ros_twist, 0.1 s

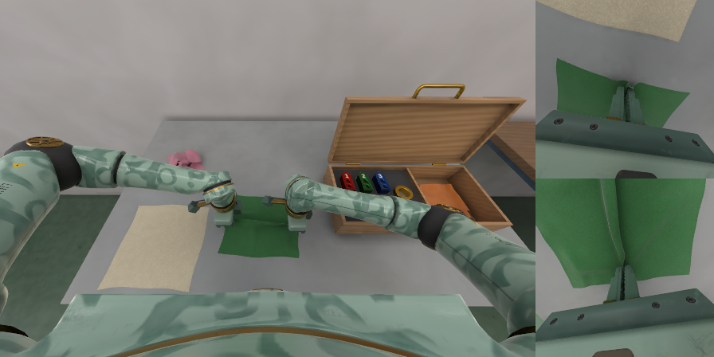R 346 -81 13, 0 0 -100, 100 1 0, 3. L 363 124 13, 0 0 -100, 100 -1 0, 6. Base. Head 0 54. Camera 121 0 593, 58 0 -81, 0 -100 0

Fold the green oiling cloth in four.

right_twist: {linear: {x: -0.004, y: 0.000, z: 0.030}, angular: {x: 0.00, y: 0.00, z: 0.00}}
right_gripper: {position: 0.006}
left_twist: {linear: {x: -0.004, y: -0.001, z: 0.030}, angular: {x: 0.00, y: 0.00, z: 0.00}}
left_gripper: {position: 0.007}
cmd_vel: {linear: {x: 0.000, y: 0.000}, angular: {z: 0.00}}
head: {pan: 0.00, tilt: 0.00}
